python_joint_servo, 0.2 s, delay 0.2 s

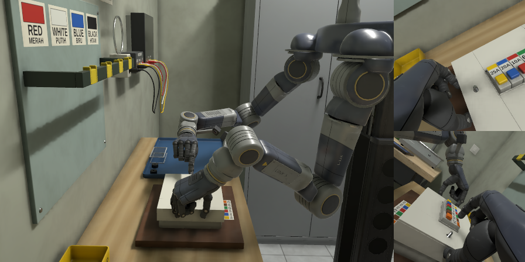R joints 35 46 -75 75 116 -57 -80, 471 46 102, 0 61 -79, 1 79 61, 39, tips 15 8 124, 15 80 125, 6 45 62, -10 43 56, -22 41 51. L joints -1 15 26 108 20 -91 -16, 470 249 73, -1 -25 -97, -100 2 0, 30, tips 15 -16 124, 15 -78 126, 6 -44 74, -10 -40 67, -22 -39 60. Torso joints 595. Base. Camera 468 980 483, -1 -96 -26, -100 1 2
right.servo_j([0.616, 0.805, -1.315, 1.311, 2.024, -0.998, -1.388])
right.gripper.move(0.039)
right.move_thumb(0.015, 0.008, 0.124)
right.move_index(0.015, 0.080, 0.125)
right.move_middle(0.006, 0.045, 0.062)
right.move_ring(-0.010, 0.043, 0.056)
right.move_little(-0.022, 0.041, 0.051)
left.servo_j([-0.022, 0.254, 0.450, 1.881, 0.353, -1.595, -0.280])
left.gripper.move(0.030)
left.move_thumb(0.015, -0.016, 0.124)
left.move_index(0.015, -0.078, 0.126)
left.move_middle(0.006, -0.044, 0.074)
left.move_ring(-0.010, -0.040, 0.067)
left.move_little(-0.022, -0.039, 0.060)
torso.move(0.595)
base.move(0.000, 0.000, 0.000)

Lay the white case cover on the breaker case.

right.servo_j([0.626, 0.795, -1.313, 1.309, 2.027, -1.011, -1.401])
right.gripper.move(0.030)
right.move_thumb(0.015, 0.015, 0.124)
right.move_index(0.015, 0.077, 0.125)
right.move_middle(0.006, 0.044, 0.074)
right.move_ring(-0.010, 0.040, 0.066)
right.move_little(-0.021, 0.039, 0.059)
left.servo_j([-0.012, 0.259, 0.454, 1.873, 0.362, -1.600, -0.295])
left.gripper.move(0.026)
left.move_thumb(0.016, -0.020, 0.125)
left.move_index(0.015, -0.073, 0.126)
left.move_middle(0.006, -0.044, 0.075)
left.move_little(-0.021, -0.039, 0.060)
